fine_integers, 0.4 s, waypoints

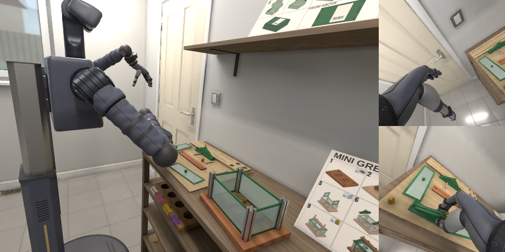R 434 -80 78, 4 -1 -100, 99 -15 4, 11, tips 15 33 124, 24 59 125, 7 60 125, -9 41 57, -21 40 52. L 456 260 388, 0 0 -100, -100 0 0, 96, tips 15 12 123, 21 -106 124, 4 -106 125, -13 -107 122, -28 -104 102. Base. Camera -79 -930 484, 60 75 -26, 79 -61 8
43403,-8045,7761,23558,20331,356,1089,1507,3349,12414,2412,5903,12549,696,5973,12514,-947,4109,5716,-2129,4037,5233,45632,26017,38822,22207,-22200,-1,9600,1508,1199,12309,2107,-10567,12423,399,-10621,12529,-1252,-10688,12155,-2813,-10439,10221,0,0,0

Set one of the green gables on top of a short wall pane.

43298,-16935,12232,25760,17440,351,0,1710,5111,11812,2222,5081,12319,627,5240,12181,-1007,4259,5578,-2156,4200,5081,45609,25924,38834,22214,-22207,-9,9600,1508,1199,12309,2107,-10567,12423,400,-10621,12529,-1252,-10688,12155,-2813,-10438,10221,1,-2,-5
